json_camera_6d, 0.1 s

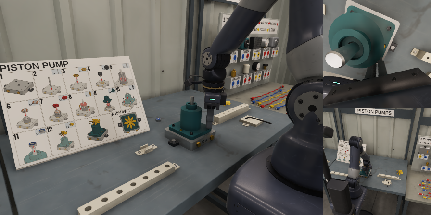R 164 57 713, -1 94 34, 21 -33 92, 9. Base. Camera 352, 1 -94 -34
{"arm": {"position": [0.164, 0.057, 0.713], "rotation": [-0.978, -0.082, 0.190, 0.206, -0.329, 0.922], "gripper": 0.009}, "base": [0.000, 0.000, 0.000]}

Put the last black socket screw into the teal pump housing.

{"arm": {"position": [0.163, 0.058, 0.713], "rotation": [-0.807, -0.211, 0.551, 0.590, -0.267, 0.762], "gripper": 0.000}, "base": [0.000, 0.000, 0.000]}
